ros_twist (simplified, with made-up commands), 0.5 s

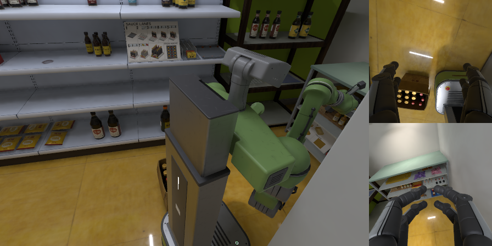R 538 -139 1083, 90 -22 -37, -31 -93 -20, 13, tips 18 -14 147, 18 15 146, -18 15 146, -18 -15 146. L 485 289 586, 0 0 -100, -1 -100 0, 126, tips 19 74 147, 18 -74 147, -18 -74 147, -18 74 147. Base. Camera -377 -429 1489, 36 71 -60, 90 -44 3

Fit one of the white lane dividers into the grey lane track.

right_twist: {linear: {x: -0.001, y: 0.000, z: 0.001}, angular: {x: 0.00, y: 0.00, z: 0.00}}
right_gripper: {position: 0.013}
right_thumb: {thumb_x: 0.000, thumb_y: 0.000, thumb_z: 0.000}
right_index: {index_x: 0.000, index_y: 0.000, index_z: 0.000}
right_middle: {middle_x: 0.000, middle_y: 0.000, middle_z: 0.000}
right_ring: {ring_x: 0.000, ring_y: 0.000, ring_z: 0.000}
left_twist: {linear: {x: 0.000, y: 0.000, z: 0.000}, angular: {x: 0.00, y: 0.00, z: 0.00}}
left_gripper: {position: 0.126}
left_thumb: {thumb_x: 0.000, thumb_y: 0.000, thumb_z: 0.000}
left_index: {index_x: 0.000, index_y: 0.000, index_z: 0.000}
left_middle: {middle_x: 0.000, middle_y: 0.000, middle_z: 0.000}
left_ring: {ring_x: 0.000, ring_y: 0.000, ring_z: 0.000}
cmd_vel: {linear: {x: 0.217, y: -0.033}, angular: {z: 0.000}}
